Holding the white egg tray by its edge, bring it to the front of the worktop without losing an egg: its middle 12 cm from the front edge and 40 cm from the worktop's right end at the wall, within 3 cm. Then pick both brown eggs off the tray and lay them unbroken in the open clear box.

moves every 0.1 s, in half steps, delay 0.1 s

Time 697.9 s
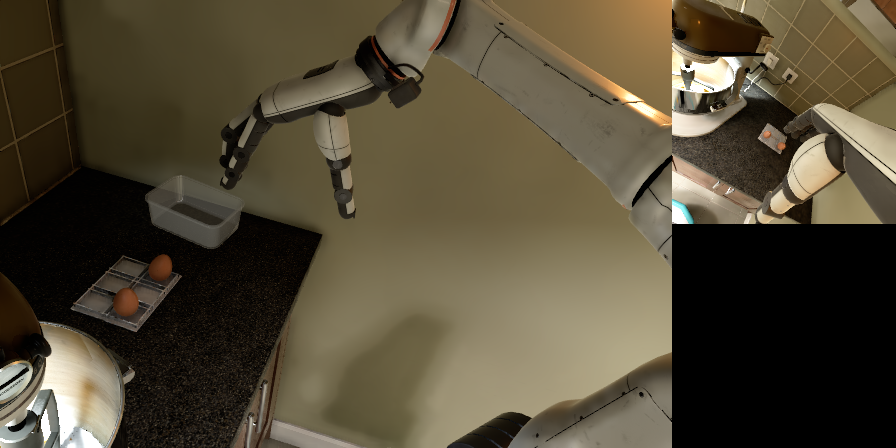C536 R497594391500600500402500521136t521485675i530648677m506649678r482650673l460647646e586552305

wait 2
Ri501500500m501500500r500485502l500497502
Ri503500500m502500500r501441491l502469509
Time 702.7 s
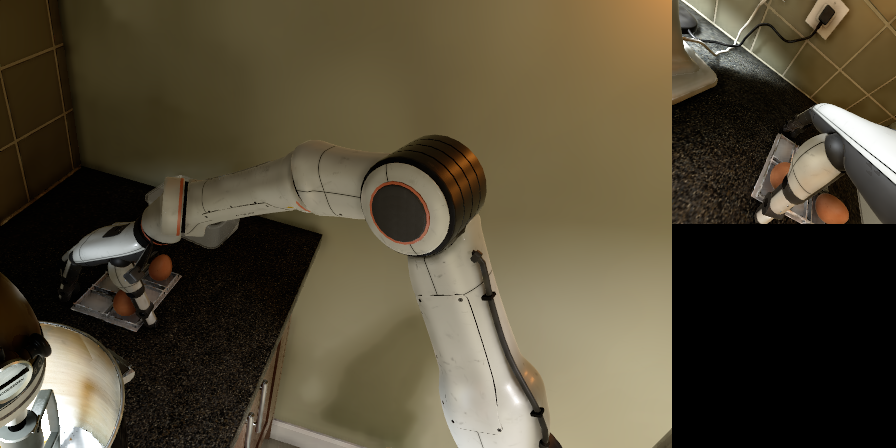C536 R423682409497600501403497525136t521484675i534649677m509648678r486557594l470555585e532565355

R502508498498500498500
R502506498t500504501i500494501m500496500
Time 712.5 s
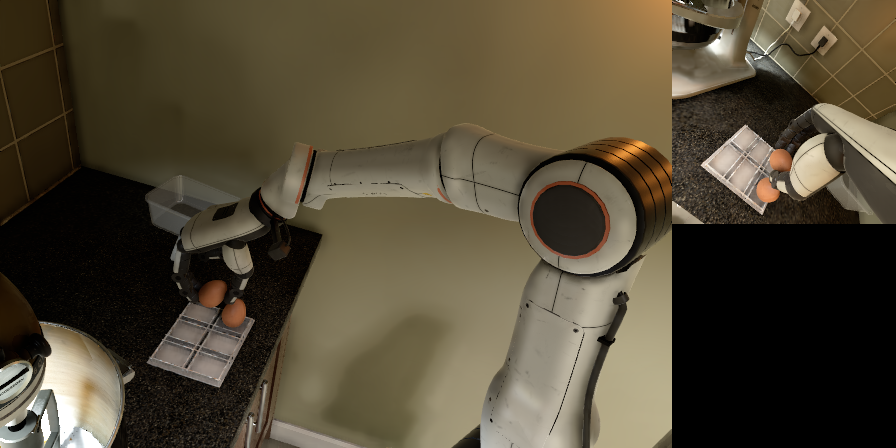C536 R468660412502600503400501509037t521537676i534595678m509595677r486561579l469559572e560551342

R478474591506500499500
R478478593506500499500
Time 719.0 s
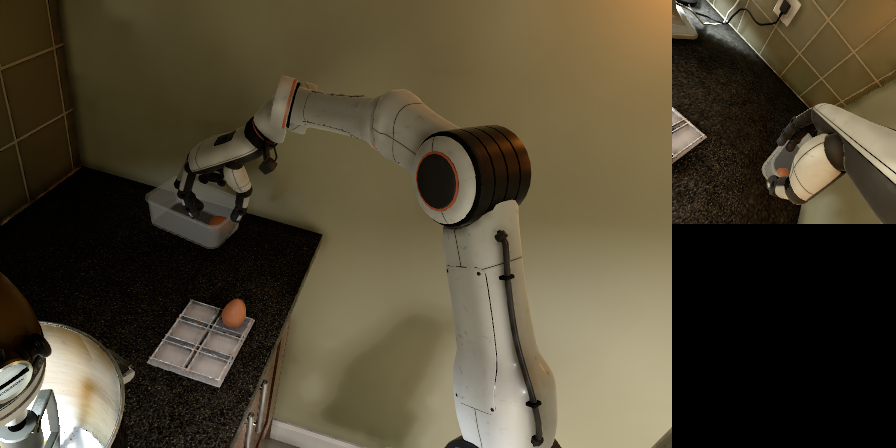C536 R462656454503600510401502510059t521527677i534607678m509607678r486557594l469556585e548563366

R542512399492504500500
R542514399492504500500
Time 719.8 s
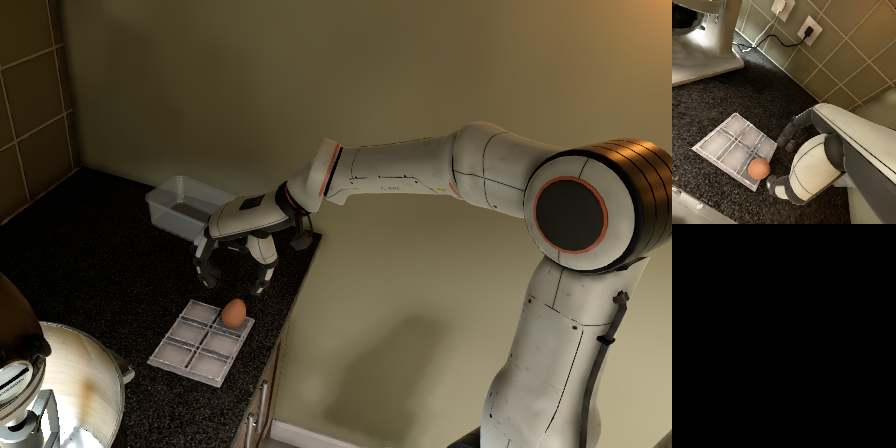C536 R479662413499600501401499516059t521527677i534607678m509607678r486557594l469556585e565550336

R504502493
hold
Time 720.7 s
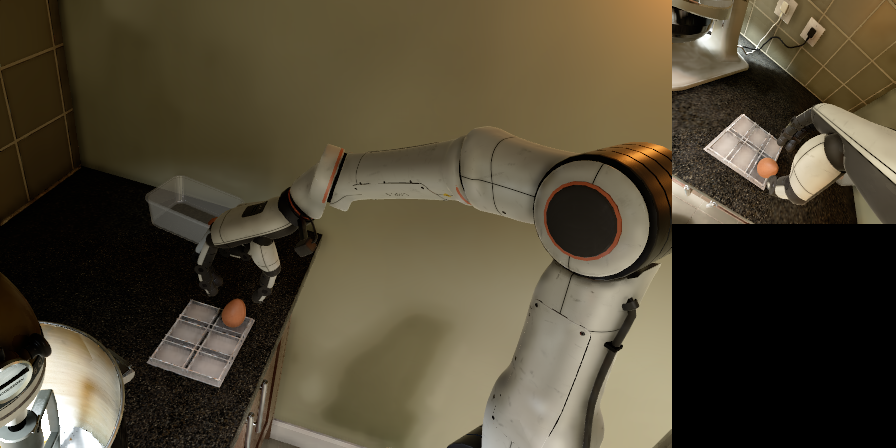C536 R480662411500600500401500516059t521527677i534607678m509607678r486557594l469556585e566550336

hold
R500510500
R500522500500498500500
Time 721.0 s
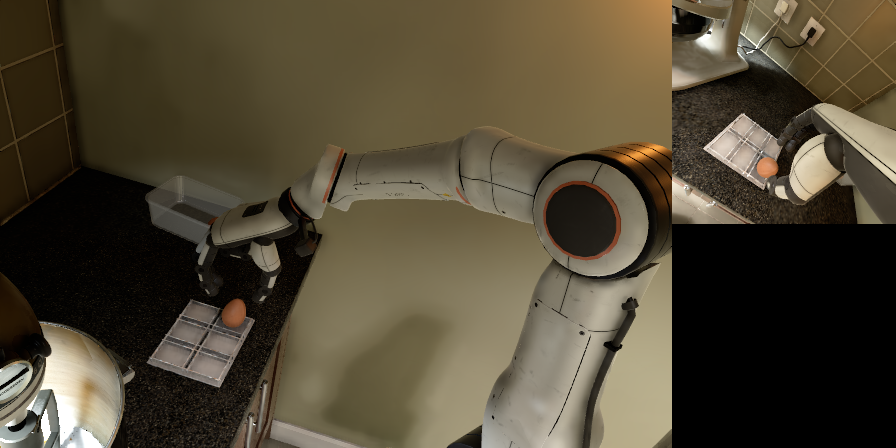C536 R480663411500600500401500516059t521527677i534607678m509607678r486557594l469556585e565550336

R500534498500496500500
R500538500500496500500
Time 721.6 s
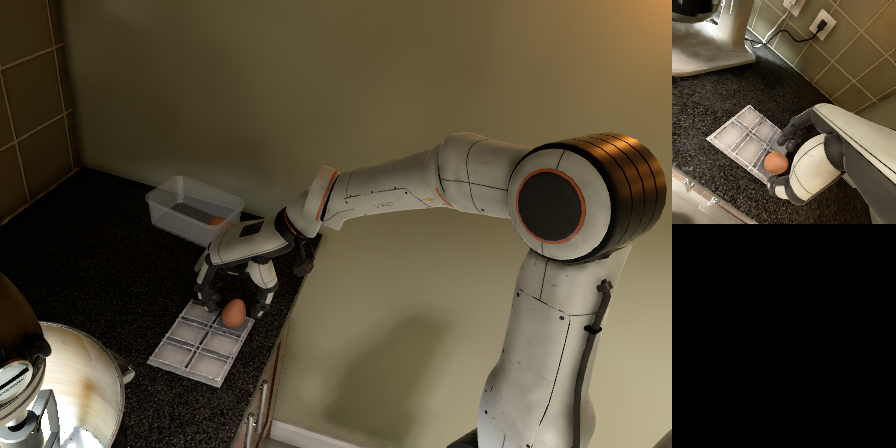C536 R480675411500600500401500512059t521527677i534607678m509607678r486557594l469556585e561552343

hold
R500502498
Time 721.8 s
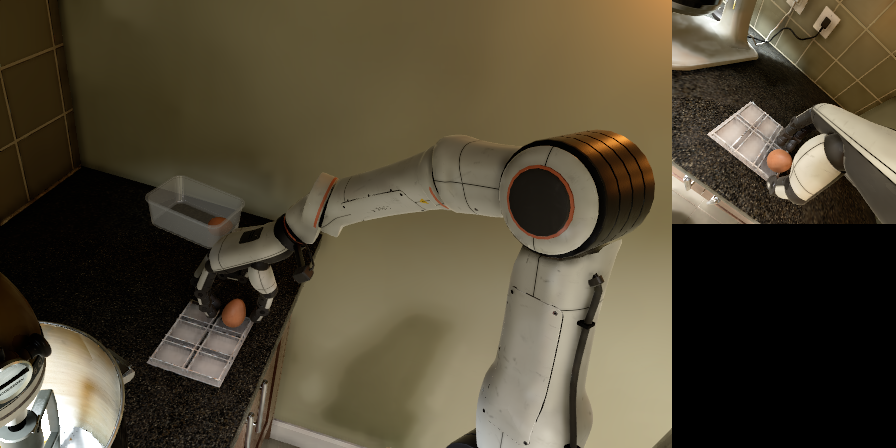C536 R480677411500600500401500511059t521527677i534607678m509607678r486557594l469556585e560552344

hold
Rt500504500i500497500m500498500
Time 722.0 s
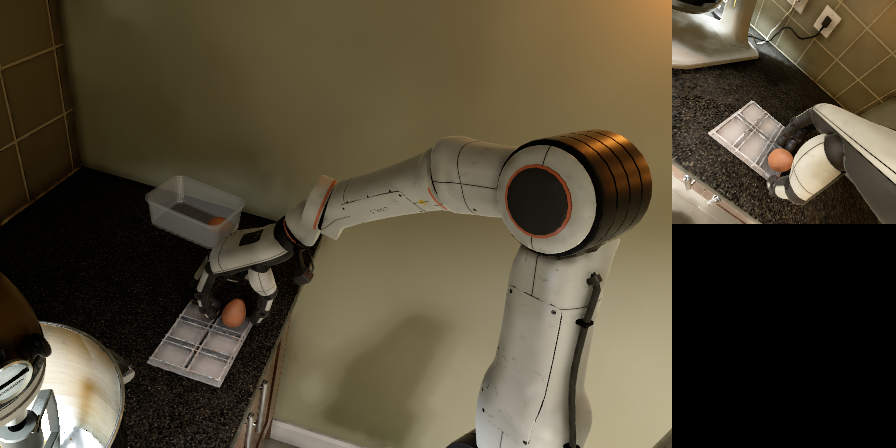C536 R480677411500600500401500511059t521527677i534607678m509607678r486557594l469556585e560552344

Rt500509500i500491500m500492500
Rt500513500i500487500m500488500
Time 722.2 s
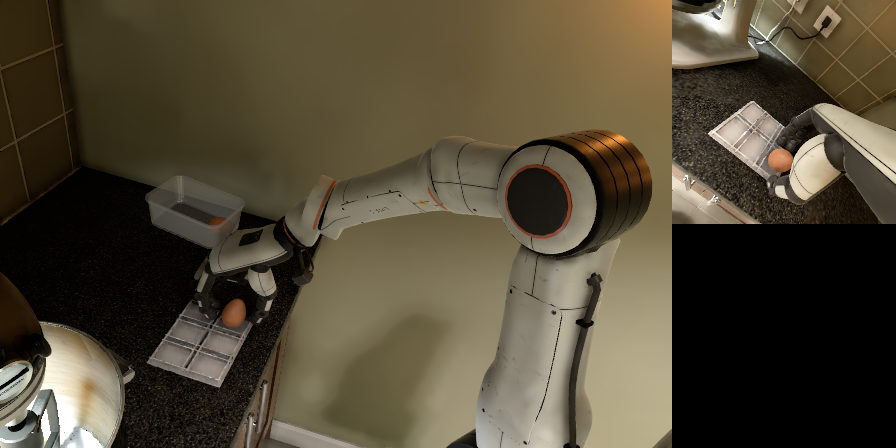C536 R480677411500600500401500511052t521530677i534603678m509604678r486557594l469556585e560552344

Rt500511500i500488500m500488500
Rt500503500i500494500m500495500
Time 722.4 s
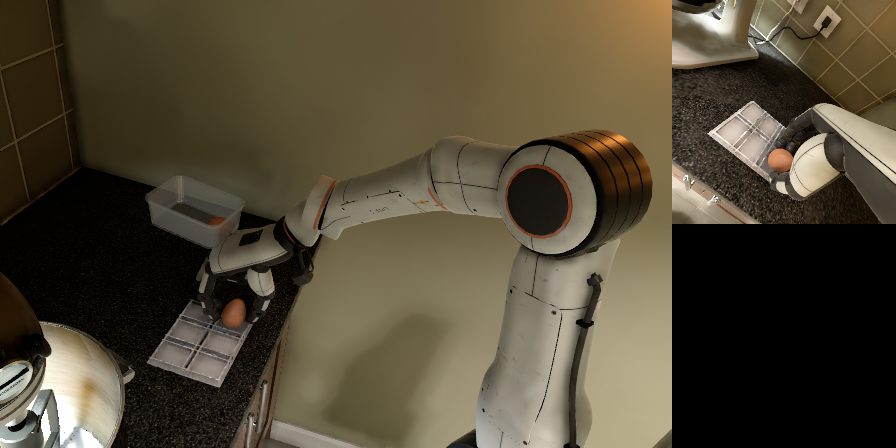C536 R480677411500600500401500511037t521537677i534596679m509596678r486557594l469556585e560552344

Rt500497499i499500499m500496500
Rt501504499i499496499m500500499r500500499l501500499
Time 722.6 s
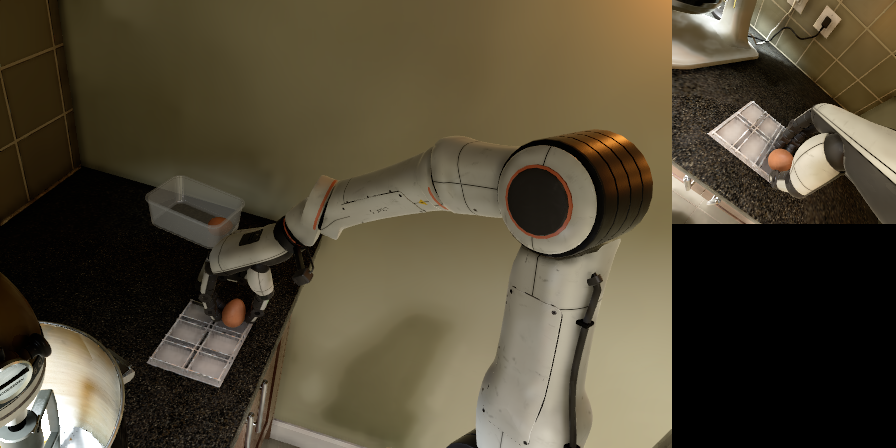C536 R480677411500600500401500511037t521536677i534595679m509594678r486557594l469556585e560552344

Rt501509498i499495499m500498499r500501496l501500497
Rt501512498i500494499m499498499r500500496l501501496
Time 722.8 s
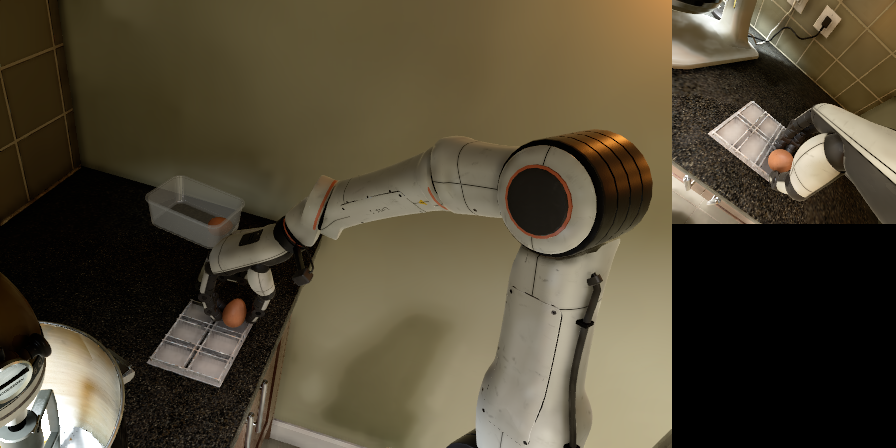C536 R480677411500600500401500511036t521537676i534595678m509594677r486557592l470556584e560552344

Ri499493498r500500496l501501496
Rm500497499r500500496l501501496
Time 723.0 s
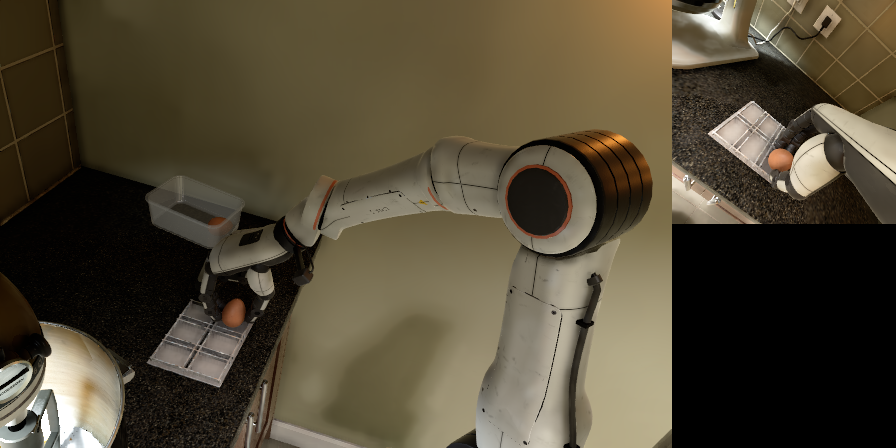C536 R480677411500600500401500511034t521538676i534595678m509593677r486557590l470557581e560552344

Rm500497499r500500496
Rr500501496l500501497
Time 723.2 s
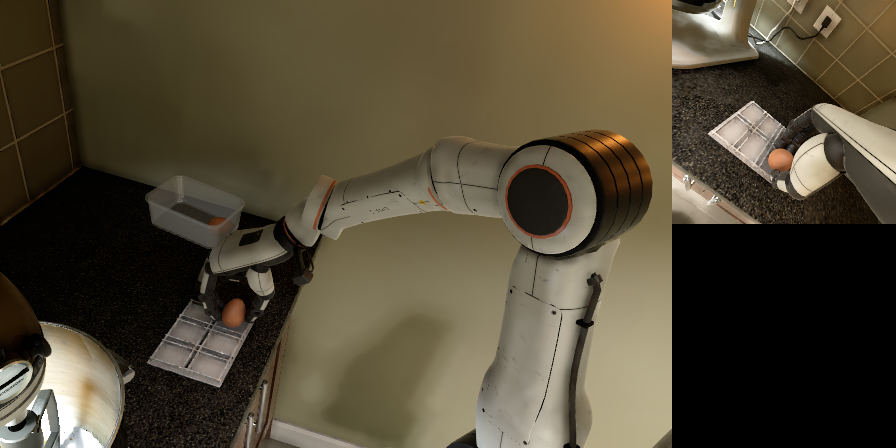C536 R480677411500600500401500511034t521538676i534595678m509593677r486557587l470557579e560552344

R502496500t501506499i499494499m500499500r500501496l500501497
R500484500r500501496l500501497
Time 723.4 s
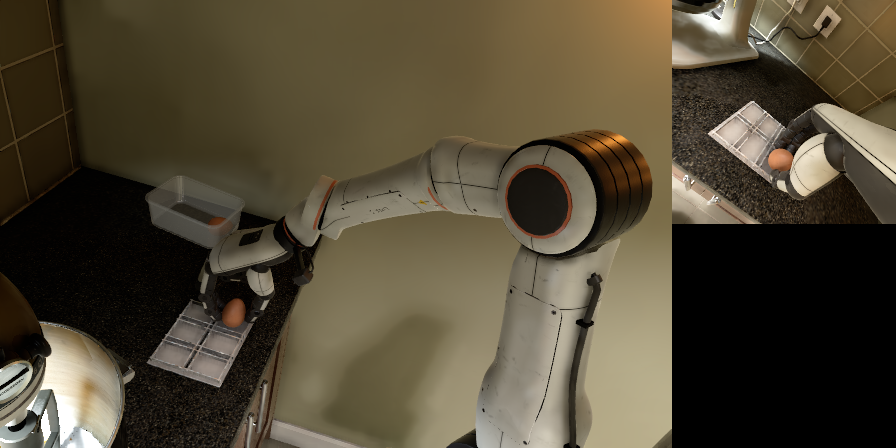C536 R480677411500600500401500511035t521538676i534595678m509593677r486558585l470558577e560552344

R500470502r500501496l500501497
R495454515l500501497
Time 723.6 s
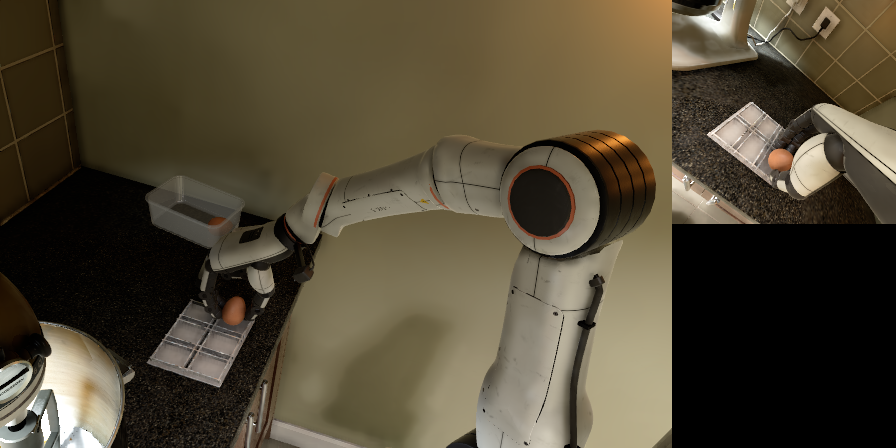C536 R479674412500600500401500511035t521538676i534595679m509593677r486558582l469558575e561551343

R487444534502498500500r499502498
R475446558t501508498m500498499
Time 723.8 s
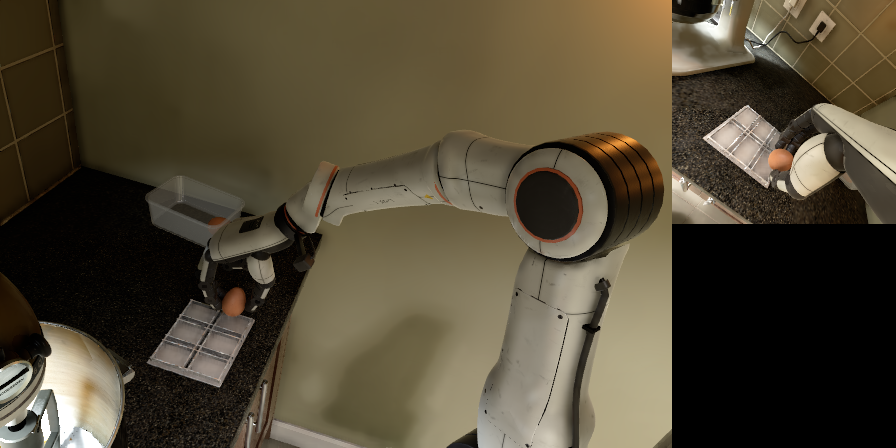C536 R478668415500600501401500510035t521538676i534595679m509593677r486559581l469559573e561551343

R467456577504498499500t501509498m500497499r499502499
R463462586t501510498i499493498r500502499
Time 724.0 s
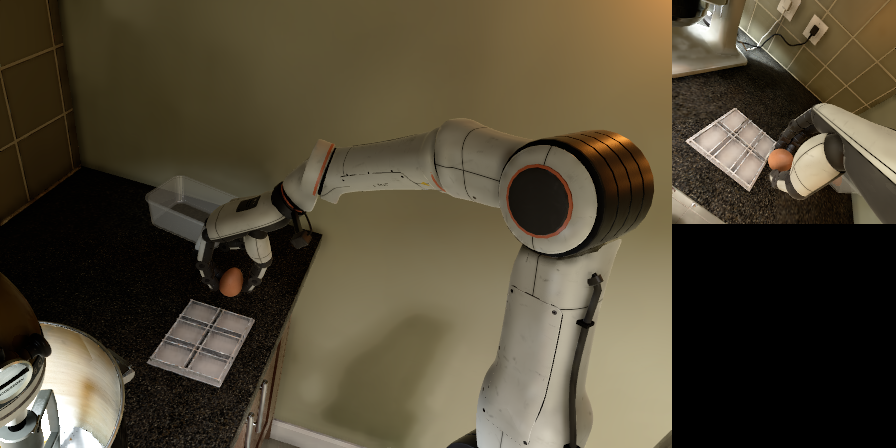C536 R474663424500600502400500510035t521538676i534595679m509593677r486560580l469559573e559553347

R463464584506500501500l500500499
R463468584508498502500
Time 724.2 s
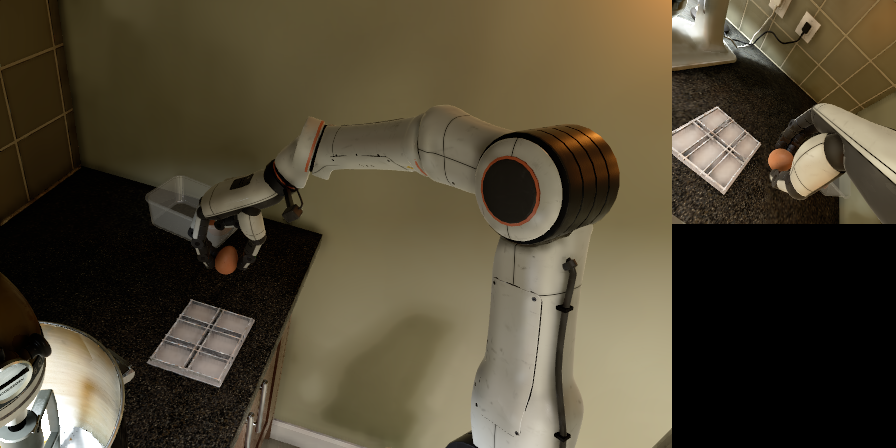C536 R470660433501600503400500509034t521538676i534595678m509593677r486561580l469559573e555555353

R463472588508498502500
R463480588506500501500
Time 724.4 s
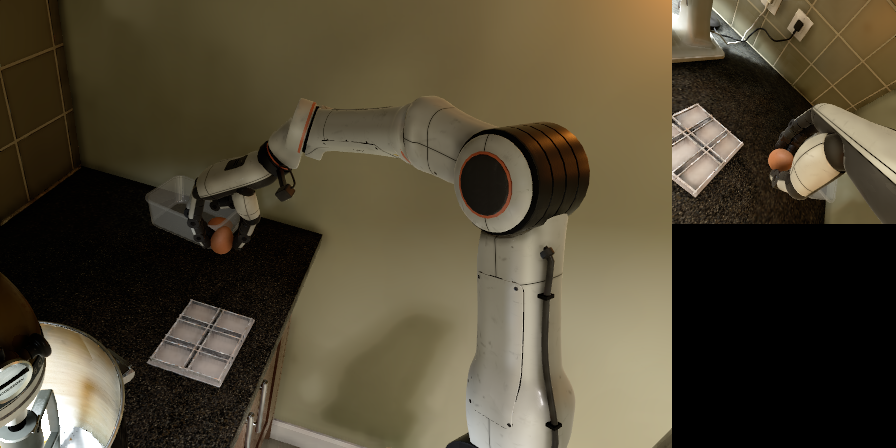C536 R466657443501600506400500508034t521538676i534595678m509593677r486561580l469559572e552559359

R463486588508500502500
R462492590507498504500
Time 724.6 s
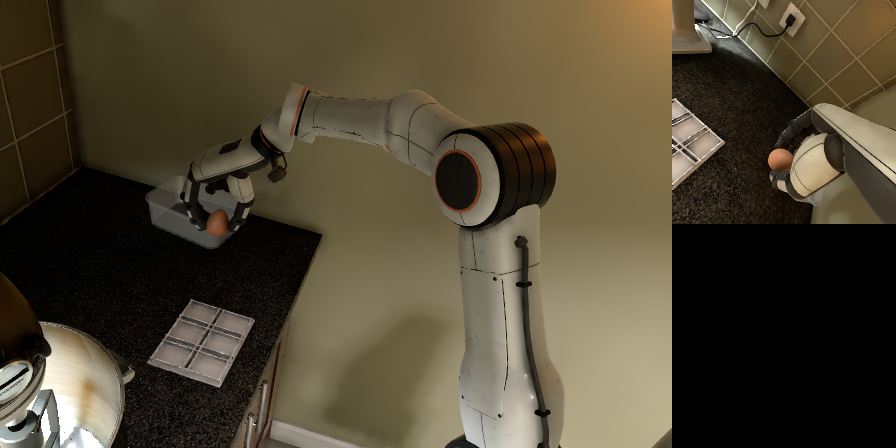C536 R461655453501600507400500508034t521538676i534595678m509593677r486561580l469559572e548563366

R462496592507498504500
R462500592508498502500
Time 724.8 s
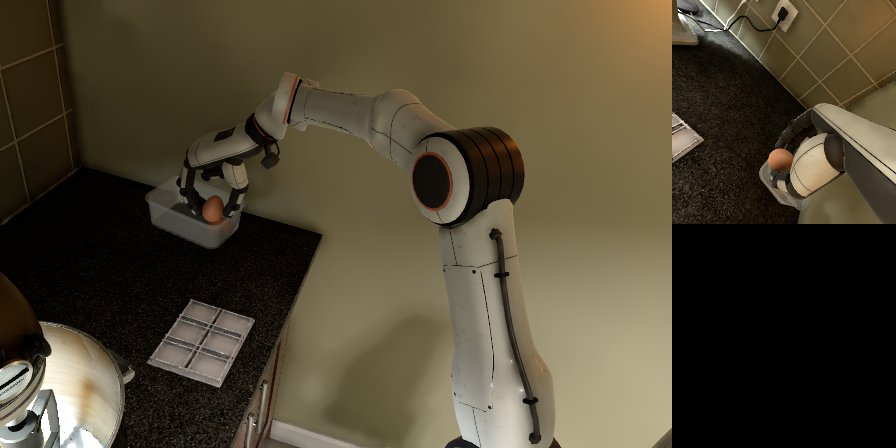C536 R457655463500600509400499507034t521538676i534595678m509593677r486561580l469559572e544570374

R461500588508498502500
R464500580508500502500
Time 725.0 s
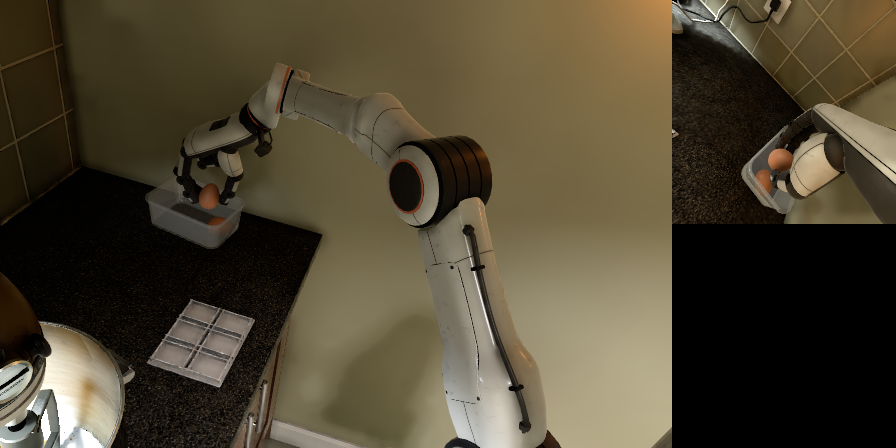C536 R452655474500599511400500506034t521538676i534595678m509593677r486561580l469559572e540578382

R469498569507500504500
R477498548
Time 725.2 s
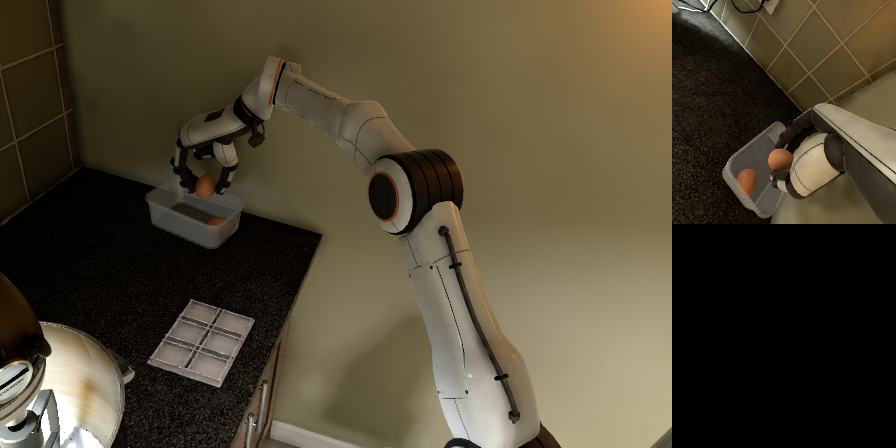C536 R449656482500599512400499506034t521538676i534595678m509593677r486561580l469559572e536587388

R487498532505498503500
R495496515
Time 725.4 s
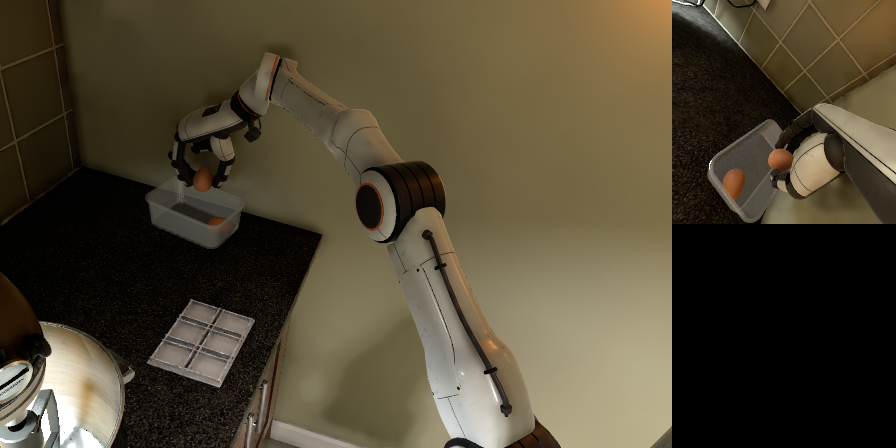C536 R447656486499599514400499506034t521538676i534595678m509593677r486561580l469559572e535593391

hold
hold
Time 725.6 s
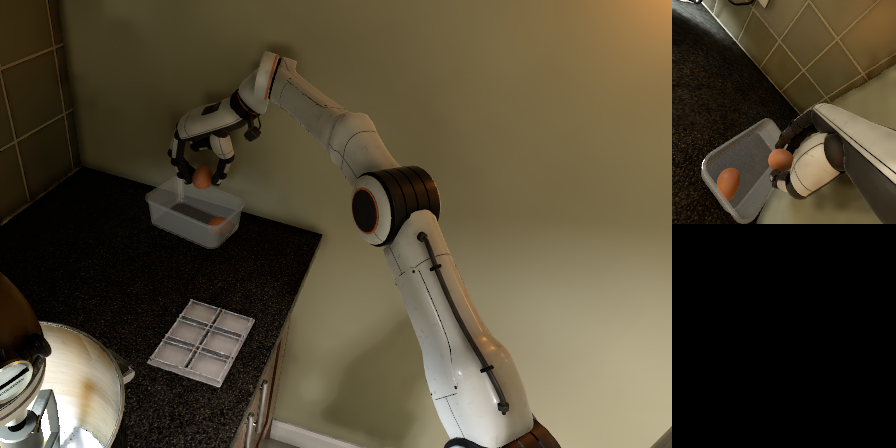C536 R447656486499599514400498505034t521538676i534595678m509593677r486561580l469559572e535594392

R501498496
hold
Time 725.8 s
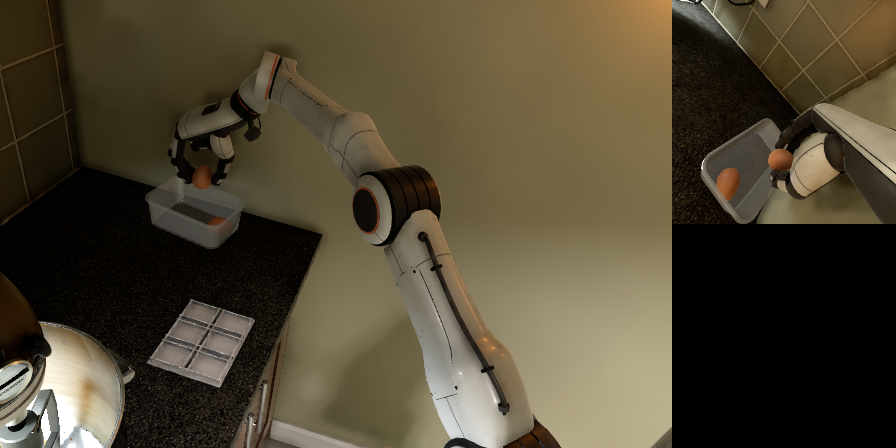C536 R447656486499599514400498505034t521538676i534595678m509593677r486561580l469559572e535593392

R500498498
R500508498
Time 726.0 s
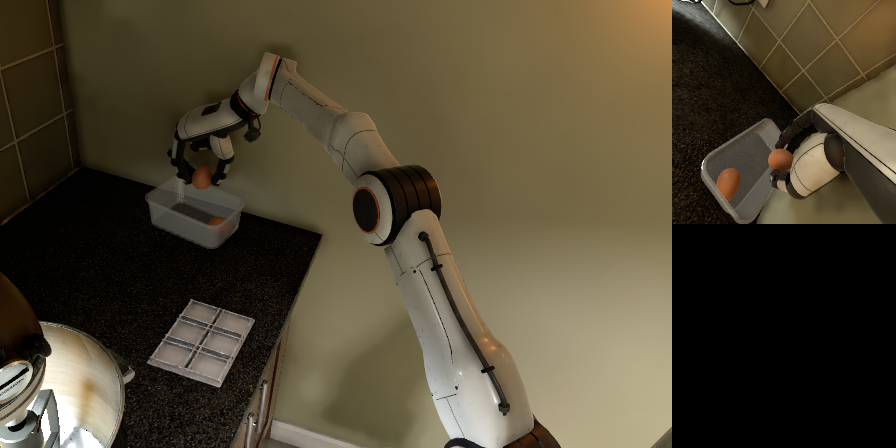C536 R447656486499599515400498505034t521538676i534595678m509593677r486561580l469559572e535593392

R501522496
R501540496
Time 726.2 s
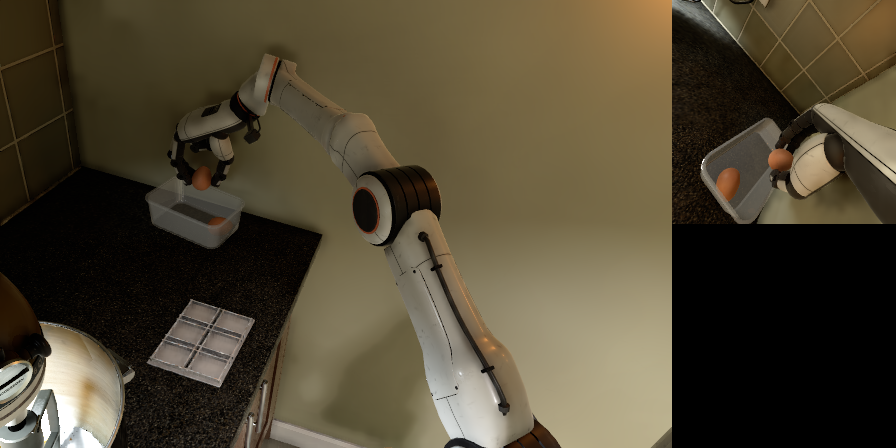C536 R447658486499599515400498505034t521538676i534595678m509593677r486561580l469559572e535593392

R501552496
R501558494
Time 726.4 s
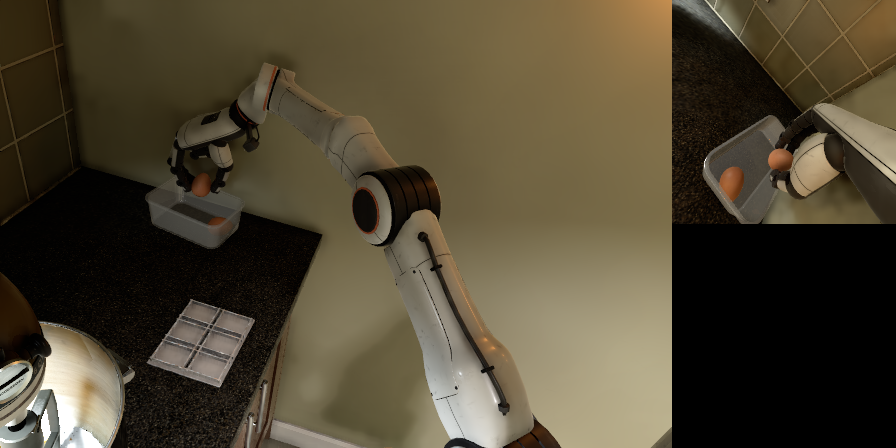C536 R447665486499599514400498505034t521538676i534595678m509593677r486561580l469559572e534594392

R501550494500498500500t501506499i499494499m500498499
R501536496t501507499
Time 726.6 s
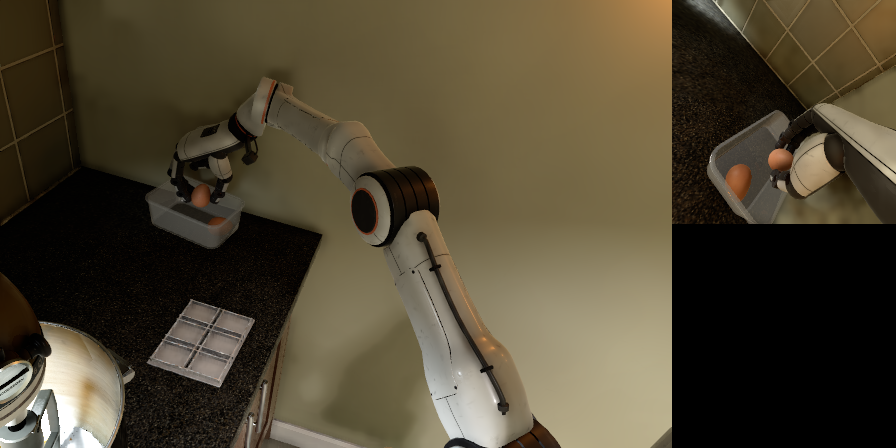C536 R446671486499599514400498505034t521538676i534595678m509593677r486561580l469559572e534594392

R502524498t501506499
R502516498
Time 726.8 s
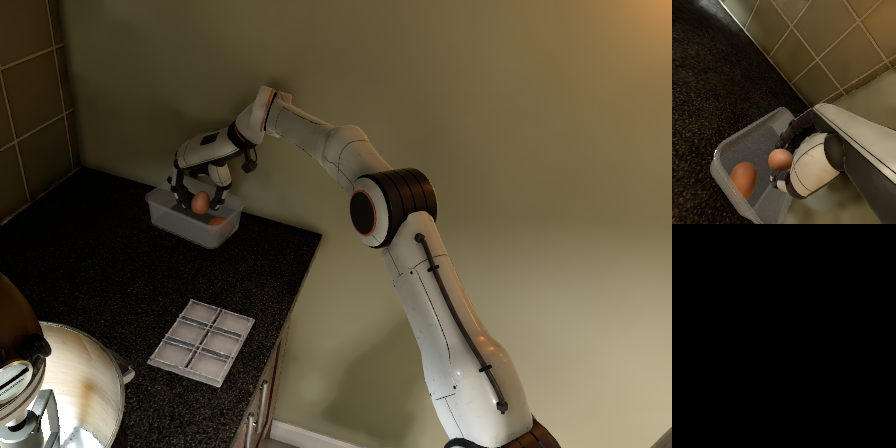C536 R446674486499599514400498505035t521537677i534595679m509593677r486561580l469559572e534595393

R501514496t501507499
R501514496l501500501
